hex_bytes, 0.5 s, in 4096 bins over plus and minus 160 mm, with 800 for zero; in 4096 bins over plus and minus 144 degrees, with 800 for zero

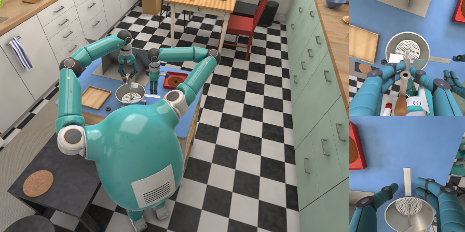R -86 888 972, -1 100 1, -13 0 -99, 36, tips 0 -27 145, 12 26 146, -12 26 147. L -237 813 995, -4 100 -3, 100 4 -4, 8, tips 0 13 144, 12 -10 145, -12 -13 146. Base. Camera 1031, 2 76 65, 100 -3 0

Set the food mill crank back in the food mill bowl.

80F820A2A800800800B6E8008008008008008008008008007DA80E94F7F9800800FFF800800800800800800800800800800800800
